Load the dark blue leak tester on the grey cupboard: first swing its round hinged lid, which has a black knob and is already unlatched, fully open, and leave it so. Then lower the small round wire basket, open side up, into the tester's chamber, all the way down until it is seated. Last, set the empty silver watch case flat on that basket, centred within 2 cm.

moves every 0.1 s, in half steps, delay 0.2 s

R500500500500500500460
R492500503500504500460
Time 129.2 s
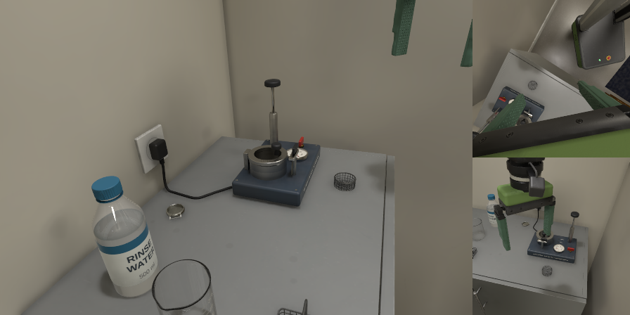C527 R573528378500600500536500407110e585461355

R481500508500510500460
R455500519501524502460
R428500530501538502473
R403500536499548503500
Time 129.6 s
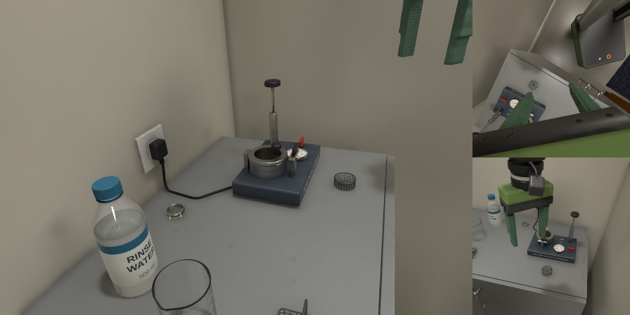C527 R571528379500600500531500405058e583461357

R392500541499556503500
R384500547501558504500
R384500547501560504500
R382500548501562504500
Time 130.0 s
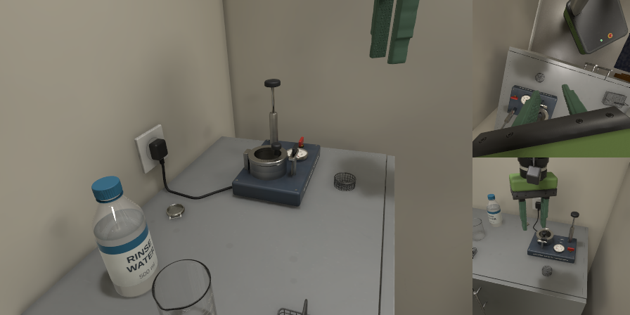C527 R555528385499600501502501400046e569461364

R385500548501562504500
R383500549501562504500
R385500548501560504500
R390500542499556506500
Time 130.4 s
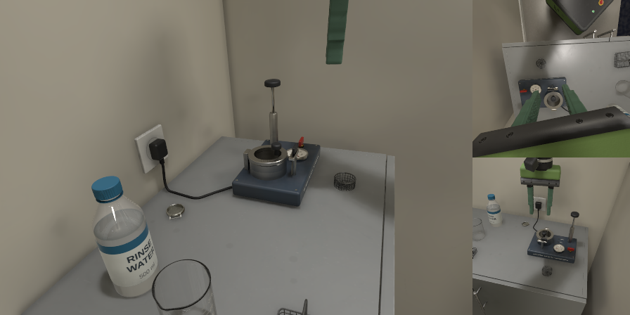C527 R536528393497600501468500405046e552461372

R401500537499550506500
R424500531501540504500
R448500519499528503500
R471500515501516502500
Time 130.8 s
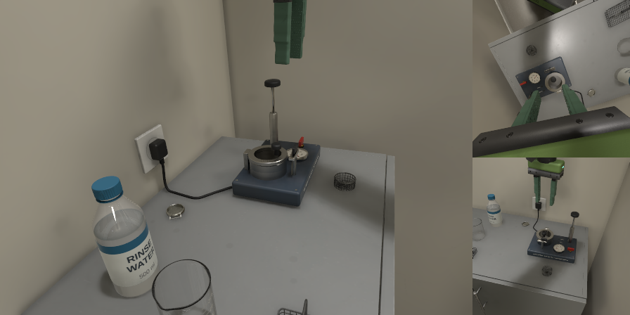C527 R519528400495600502442499419046e537461379

R486500507
hold
hold
hold
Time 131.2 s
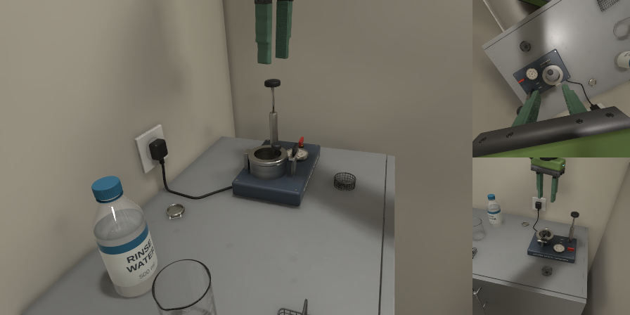C527 R515528402495600503436499423046e534461381

R499500498
R499506498e500506500
R499518498e500518500
R499532498e500532500
R499548498e499544503
R500560500e499554503
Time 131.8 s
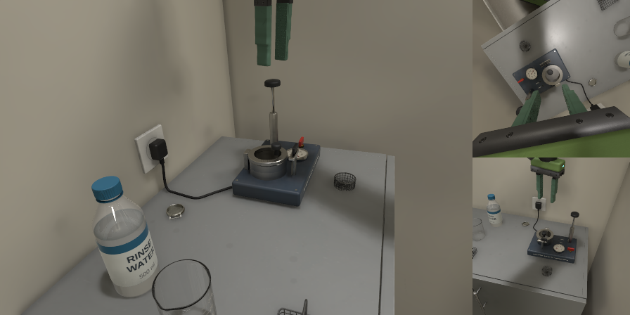C527 R515530402495600503436499423046e534463380

R500572500e498558504
R500574500e498560504
R500572500e499560503
R500574500e499560503
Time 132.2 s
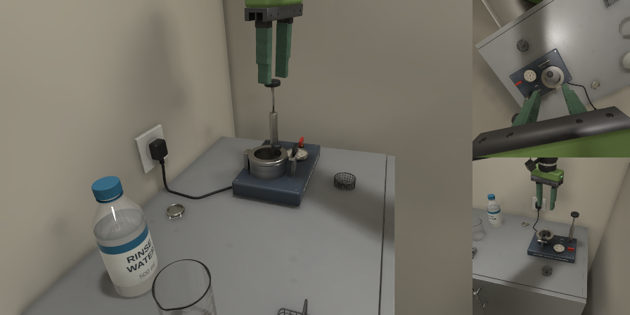C527 R515539402495600503436499423046e534472380

R500572500e499558503
R500570500e499558503
R500572500e499560503
R499570498e499560503
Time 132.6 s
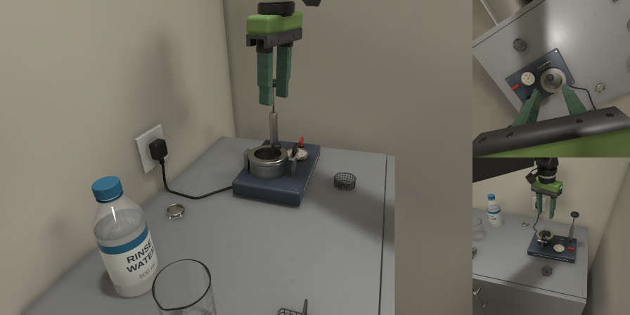C527 R515549402495600503436499423046e534482381

R499572498e499560503
R499574498e498560501
R500570500e499560503
R500570500e499560503
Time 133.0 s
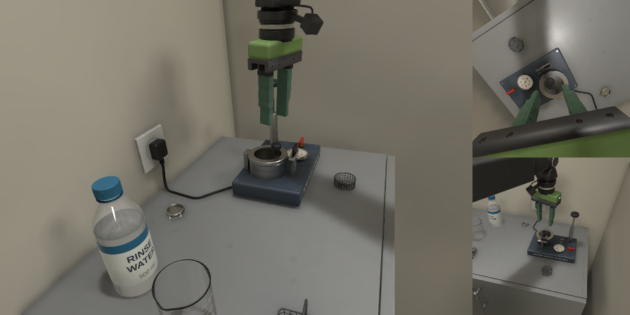C527 R515559402495600503436499423046e534492380

R500570500e499560503
R500564500e501560502
R500552500e501552502
R500536500e501536502
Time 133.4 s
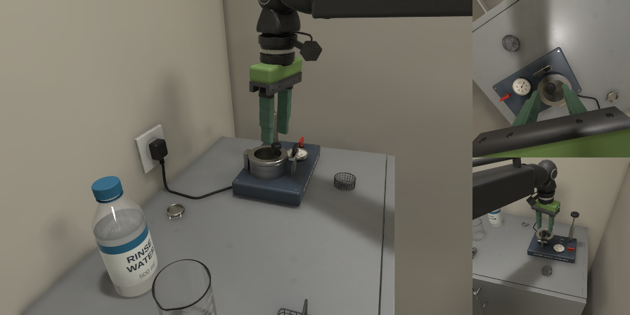C527 R515569402495600503436499423046e534502380

hold
hold
hold
R499500503500504500471
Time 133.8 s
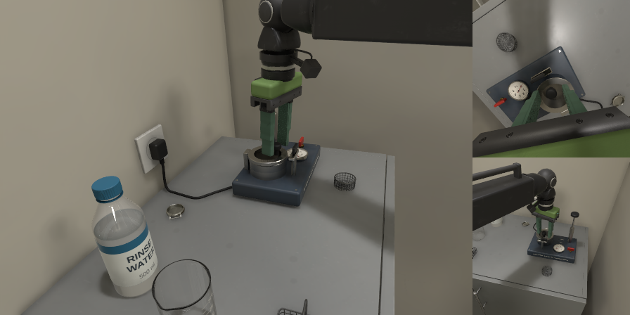C527 R515574402495600503436499423046e534507380

R500500500500506500500
R498500501502506503500
R498498501506506505500
R496496501512506511500
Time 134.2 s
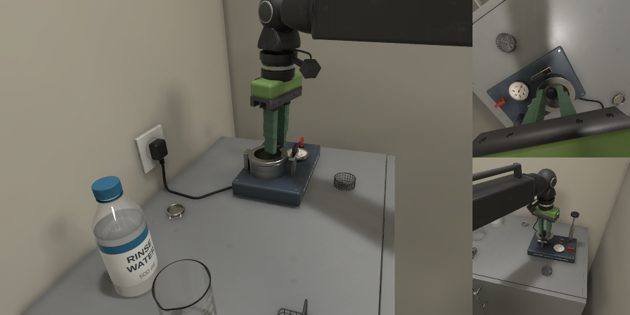C527 R515574402495600503434499424021e534507380

R496492505522506514500
R491488504530506516494
R490482507538506513500
R486478507542506508500
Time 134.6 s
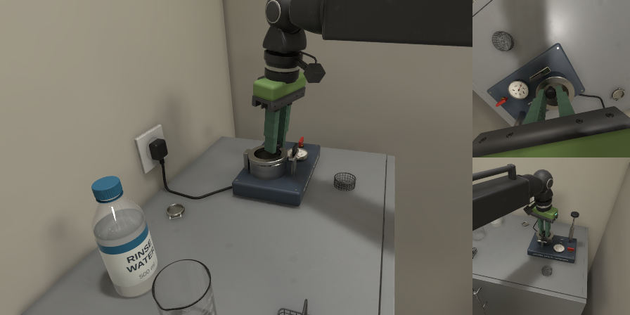C527 R515573402488598513432502427021e538507374

R480470514546504502500
R474466515545500495500
R467462518544496489500
R462466522538490481500
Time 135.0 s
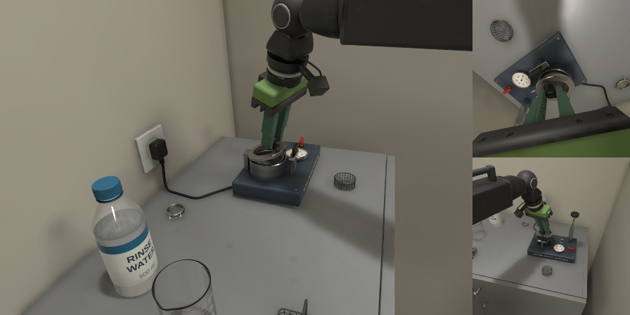C527 R513568403487592537430518431021e538507360

R454470522532486476500
R446476523524482471500
R443482527518480466500
R442492528508480463500
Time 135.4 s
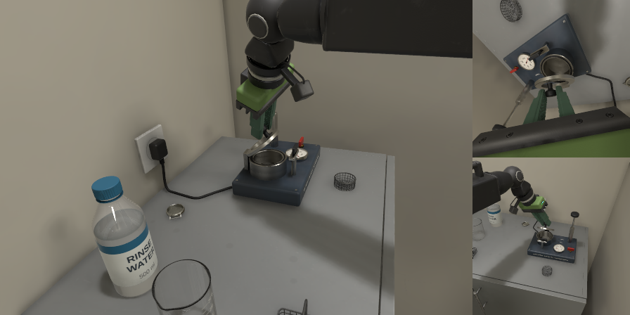C527 R506563406496584554439540432021e527507353

R443500527500482461500
R448510524490482461500
R449518521483482465500
R459520519479484470500
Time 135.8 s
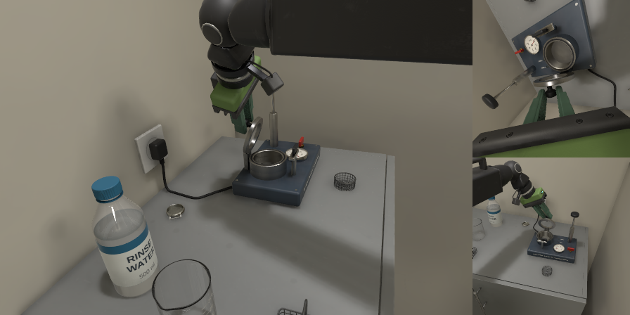C527 R498562410508582556457554427022e511507357

R469520514480488478500
R479516508483492485500
R486512505487494492500
R492508503
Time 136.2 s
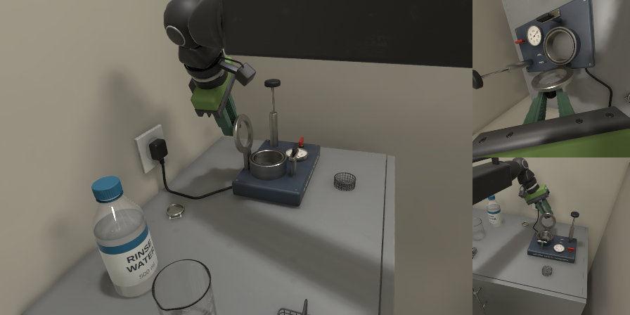C527 R492564413516586548471551419021e500507364

hold
hold
hold
R497506499497500499515
hold
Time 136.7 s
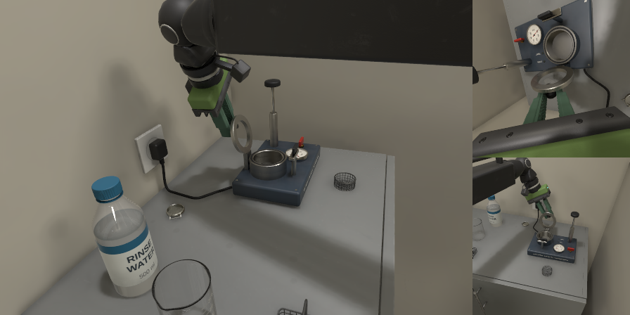C527 R491565413517587546472549417021e499507366

hold
hold
R496494501504498499500
R493486500512498496500
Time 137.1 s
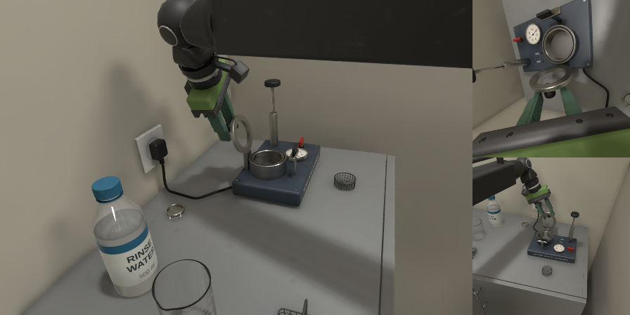C527 R491566413517588545472548417036e499507367

R482484478514500495500
R469482451514500495500
R461498420502500499500
R463518397486500505500
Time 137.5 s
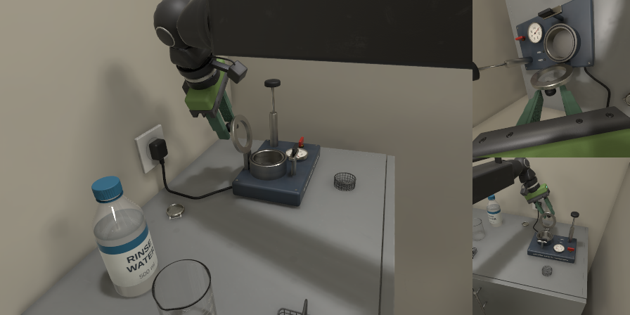C527 R489564411518585550474553419036e496507361

R496532393474500508500
R543536404469500512500
R590532426471500511500
R616526439472500509500
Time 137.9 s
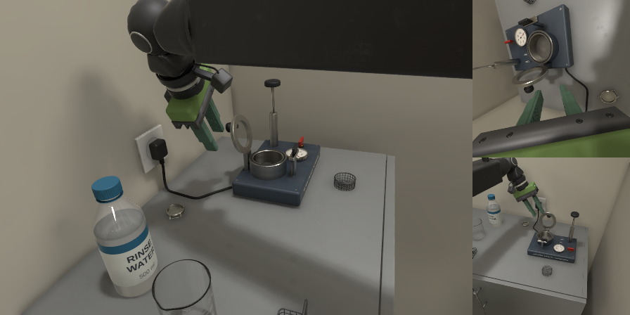C527 R485566396516588544473547416036e496507351

R628522450476500507500
R629518452476500507500
R629516469479500508500
R627514487477502509500
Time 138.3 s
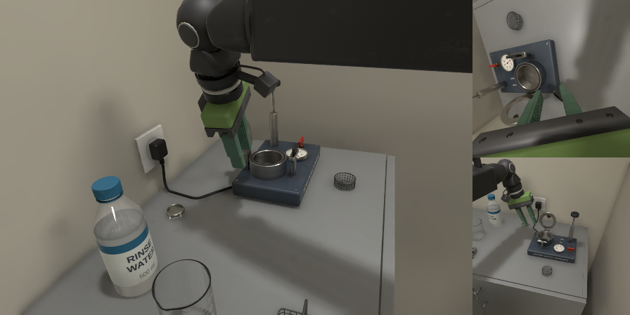C527 R503570386511595530471532410036e518507349

R628512516477500506500
R624510538477500506500
R620508553477500506500
R614506562479500508500
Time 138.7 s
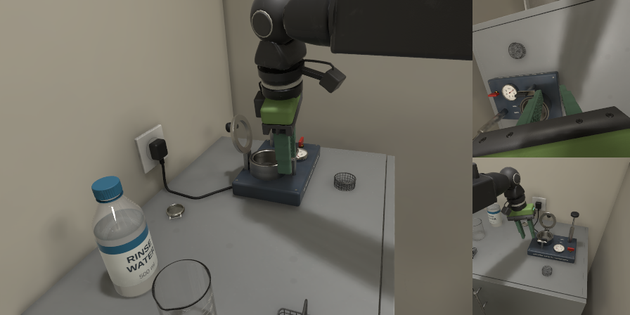C527 R524573384506598518469519407036e540507355

R606504558479500508500
R598502554482500505500
R578500543486500505500
R557500529490500502500
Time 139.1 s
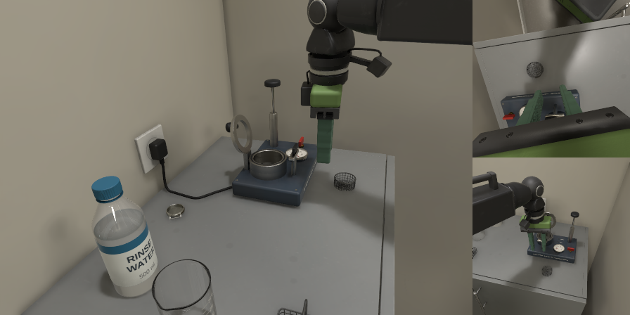C527 R543574393502600506469506405036e558507370

R534500518
R517500507
hold
hold
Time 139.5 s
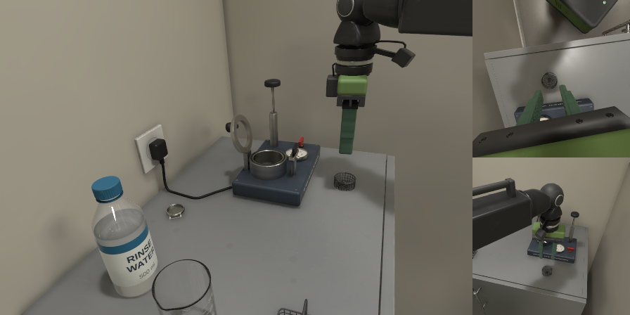C527 R552574398500600500469500405036e565507377

hold
hold
R498508501e500510500
R498526501e500526500
R498546501e500544500
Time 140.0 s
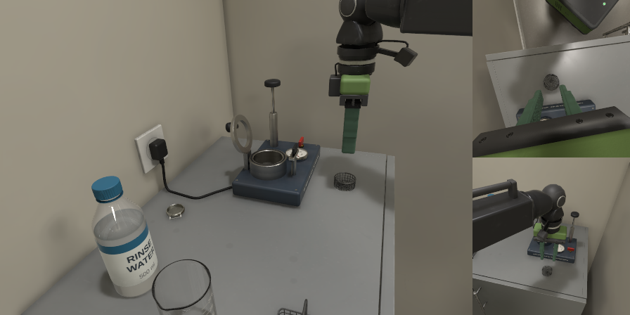C527 R553574398500600500469500405036e565507377

R500562500e500556500
R499570498e502560499
R499568498e502560499
R500562500e500560500
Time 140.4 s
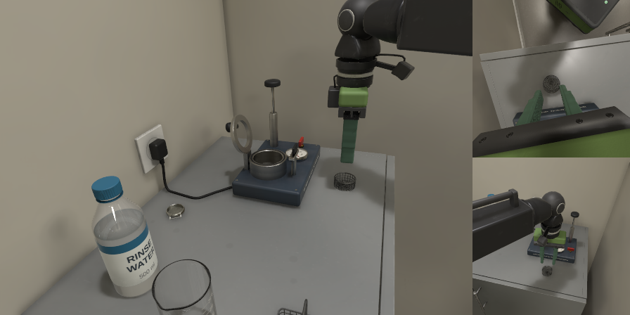C527 R553582398500600500469500405036e565515377

R500546500e500546500
hold
hold
hold
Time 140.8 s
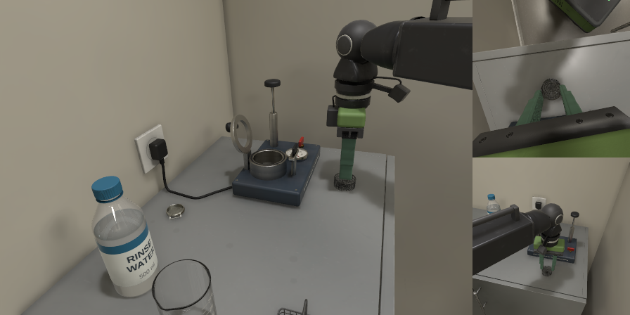C527 R553590398500600500469500405036e565523377

hold
R500500500500500500464
hold
hold
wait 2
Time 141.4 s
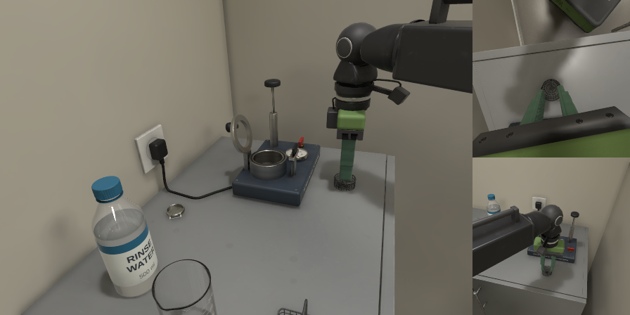C527 R553590398500600500469500405014e565523377

hold
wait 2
R500504500
R500516500e500516500
R500530500e500530500
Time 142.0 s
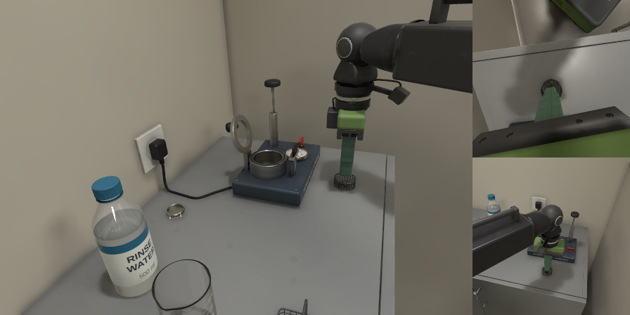C527 R553590398500600500469500405000e565523377

R500536500e500536500
R499530498e500530500
hold
hold
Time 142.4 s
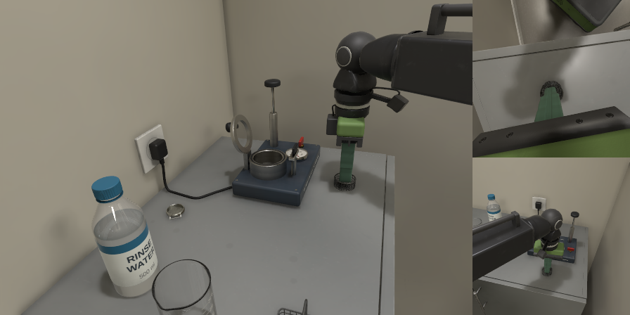C527 R553595398500600500469500405000e565528377

hold
R498500501500500500513
hold
R500500500
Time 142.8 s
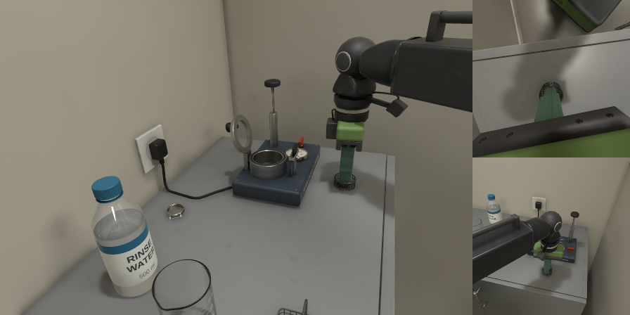C527 R553596398500600500469500405003e565529377

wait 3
R500498500
R500490500e500490500
R500476500e500476500
R500458500e500460500
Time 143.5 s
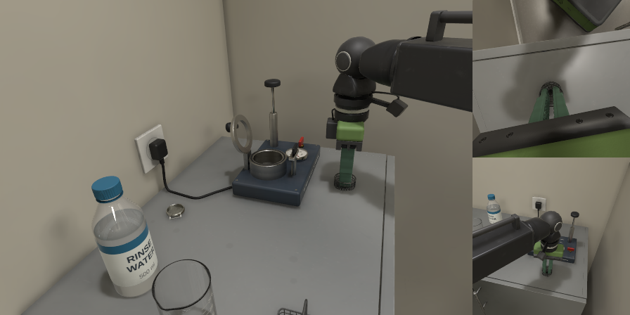C527 R553596398500600500469500405010e565529377

R500442500e500448500
R500428500e500442500
R498428501e500440500
R498428501e500440500
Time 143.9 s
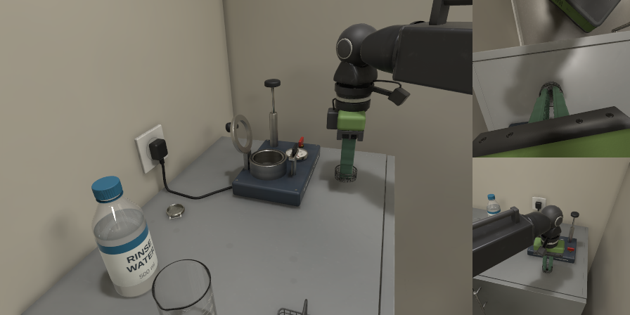C527 R553588398500600500469500405010e565521377

R500428500e500440500
R500428500e500442500
R500428500e500442500
R500430500e500440500
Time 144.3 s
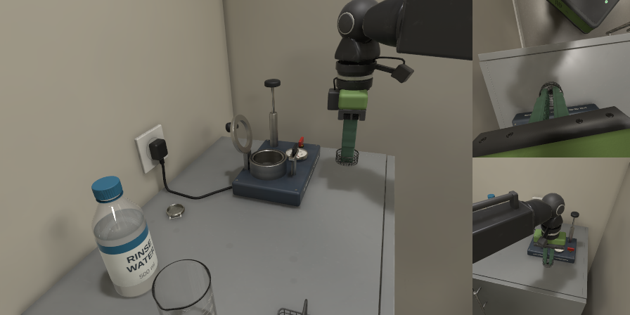C527 R553578398500600500469500405010e565511377

R499438498e500440500
R499452498e500454500
hold
hold
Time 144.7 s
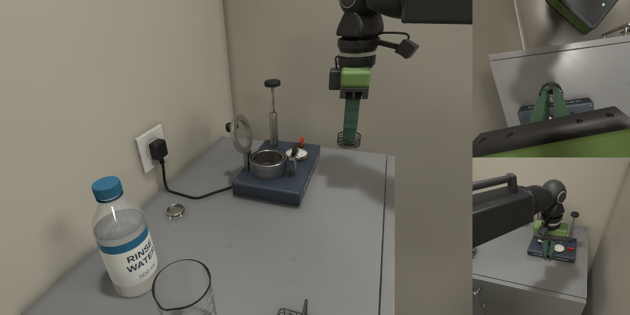C527 R553568398500600500469500405010e565501377

hold
hold
R487500502
R471500503
R440500508500498500500
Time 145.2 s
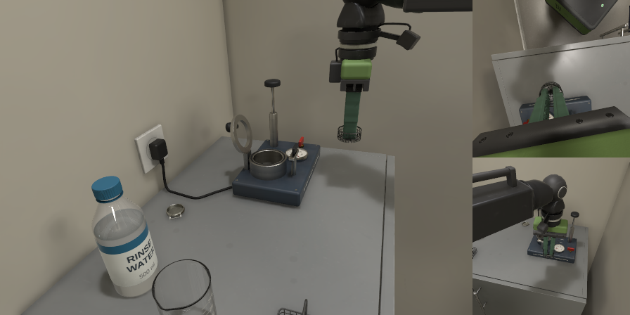C527 R552567398500600500469500405010e565500377

R415500510500496500500
R393500514500494500500
R384500515500494500500
R381500514500494500500
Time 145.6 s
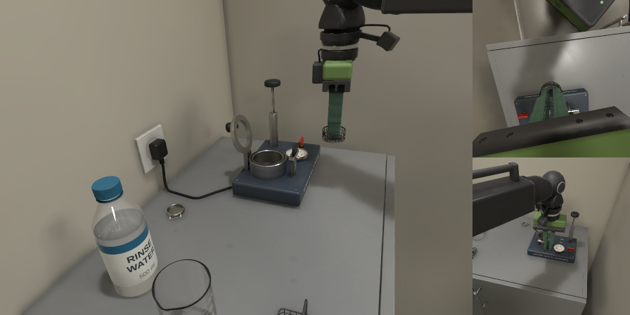C527 R541567400500600500470500404010e554500379

R380500517501494502500
R388500514
R404500513501496502500
R431500509
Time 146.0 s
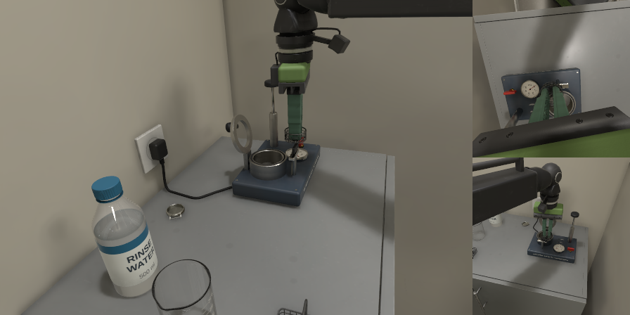C527 R521567403500600500474500404010e536500383

R453500506
R473500504
hold
hold
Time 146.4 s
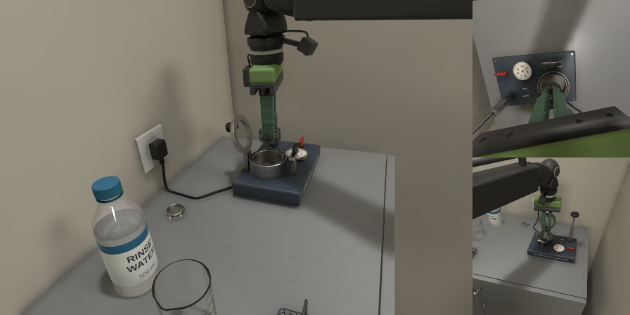C527 R512567404500600500475500403010e527500385

hold
hold
R501504497
R501518497e502518499
R501536497e500536500
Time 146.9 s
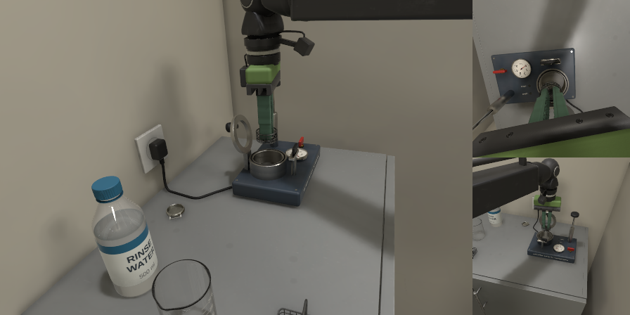C527 R511567404500600500475500403010e527500385

R500554500e501550502
R500568500e499558503
R500572500e499560503
R500572500e499560503
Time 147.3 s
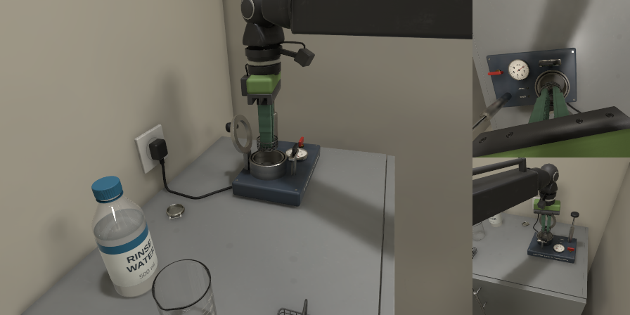C527 R511574404500600500475500403010e527507384

R500562500e499560503
R500546500e499546503
hold
hold
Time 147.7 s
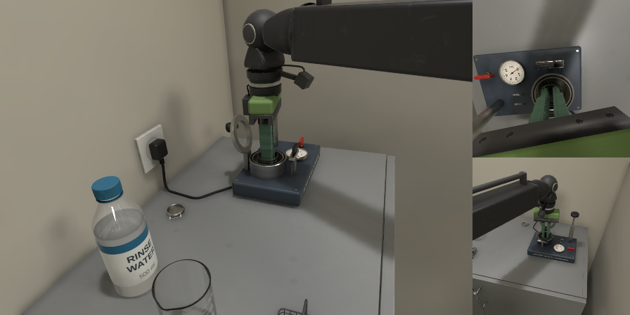C527 R511584404500600500475500403010e527517384

hold
hold
R500500500500498500495
R500500500500498500495
R500500500500500500495
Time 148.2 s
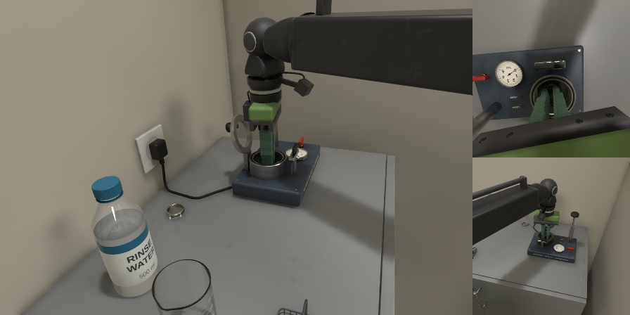C527 R511585404500600500475500403010e527518384

hold
hold
hold
hold
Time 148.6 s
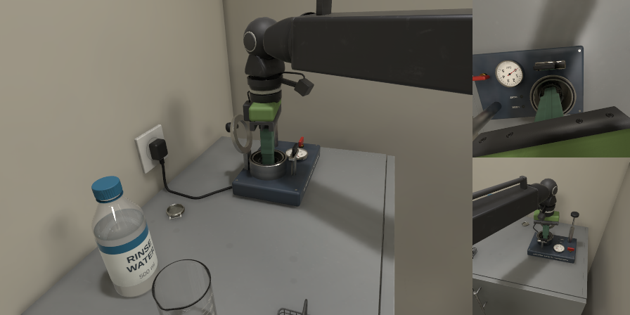C527 R511585404500600500475500403000e527518384

hold
R500498500
R498488501e498488501
R498472501e498472501
R500456500e498458501
R499452498e500452500
R499458498e500460500
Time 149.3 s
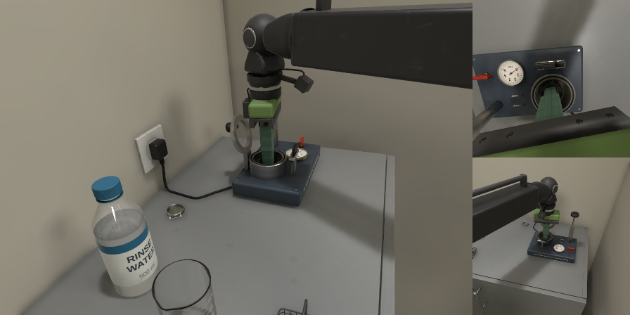C527 R511582404500600500475500403000e527515385

hold
R500490500
hold
hold
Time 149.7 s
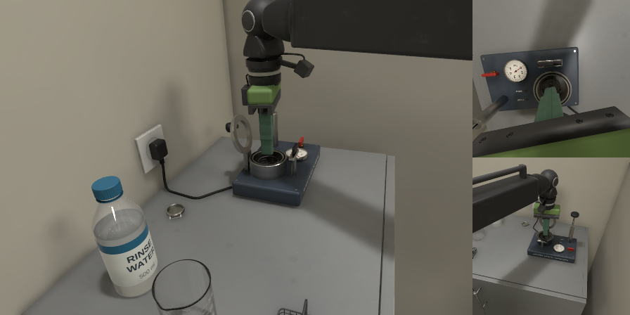C527 R511576404500600500475500403000e527509384

R497500495500492500518
R491500487500482500500
R483500473500466500500
R476500458500452500500
R470500450500440500500
